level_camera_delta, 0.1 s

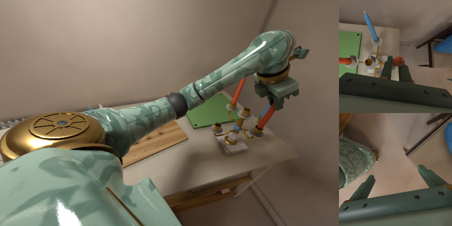R 440 618 -236, 0 100 0, 97 0 -25, 110. L 359 252 334, 56 82 5, 9 0 -100, 16. Base. Head 50 41. Camera 1390, 0 66 75, 100 0 0

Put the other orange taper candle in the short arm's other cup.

R500500500 L500505501500500500495
